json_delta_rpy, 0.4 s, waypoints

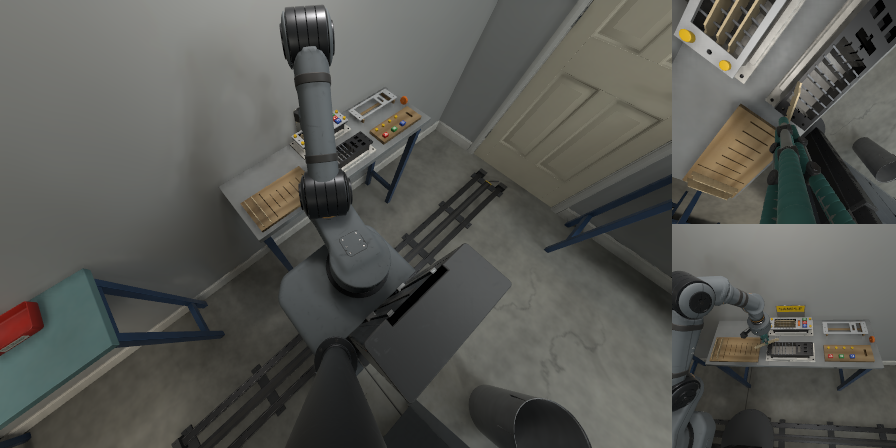R 523 -225 96, 0 0 -100, -10 -99 0, 7. Base. Camera -13 129 799, 32 -27 -91, -64 -77 0

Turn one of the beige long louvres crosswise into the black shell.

{"arm": {"position": {"x": 1.4, "y": -65.5, "z": 0.0}, "rotation": {"roll": -0.5, "pitch": 0.0, "yaw": -15.7}, "grip": 0.00}}
